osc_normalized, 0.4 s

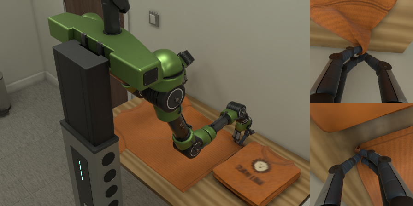R 638 -230 799, -6 0 -100, -97 23 6, 0, tips 0 -9 147, 12 4 148, -12 6 147. L 715 284 887, 21 0 -98, -1 100 0, 0, tips 0 3 146, 12 -7 147, -12 1 146. Base. Camera -701 -1036 2109, 55 60 -58, 74 -67 0

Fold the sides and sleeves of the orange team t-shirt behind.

[0.000, -0.003, 0.026, 0.010, -0.013, 0.001, 1.00, 0.000, 0.076, -0.066, 0.000, -0.064, -0.048, 0.000, -0.060, -0.042, 0.001, -0.004, 0.020, 0.000, 0.000, 0.000, 1.00, 0.000, 0.000, 0.000, 0.000, 0.000, 0.000, 0.000, 0.000, 0.000, 0.000, 0.000, 0.000]
